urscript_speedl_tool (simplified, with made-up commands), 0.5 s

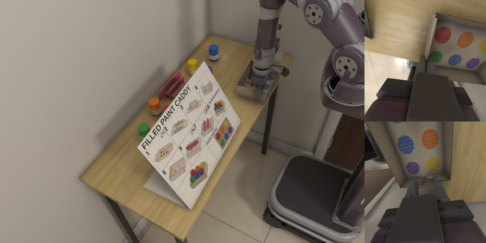R 276 909 1106, 0 100 -1, -88 1 47, 41. L 222 929 930, -1 100 0, 47 0 88, 7. Base. Camera 969, -8 75 65, 99 10 0

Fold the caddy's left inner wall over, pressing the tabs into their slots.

right: speedl(in_tool([0.050, 0.030, -0.057, 0.03, 0.17, 0.00]), a=5)
right: rq_move(131)
left: speedl(in_tool([0.000, 0.000, 0.001, -0.01, -0.01, 0.00]), a=5)
left: rq_move(239)
set_base([0.000, 0.000, 0.000])
